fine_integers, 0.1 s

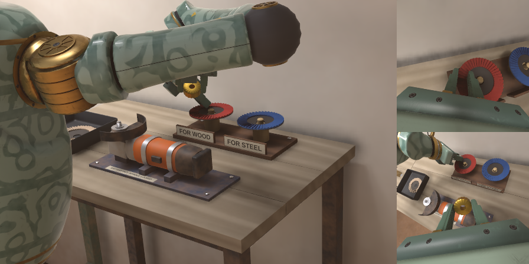R 478 -166 212, 48 39 -79, 53 -84 -9, 39. L 714 -16 78, 55 -28 -79, -46 -89 -1, 22. Base. Camera -576 -980 645, 74 56 -38, 58 -81 -7
47818,-16566,21163,-26497,-7140,-8721,3867,71362,-1608,7824,27593,-6813,9500,2199,0,0,0

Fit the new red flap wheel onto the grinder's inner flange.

47792,-16556,21205,-26492,-7139,-8728,2863,71340,-1603,8306,27591,-6795,9532,0,-14,11,0
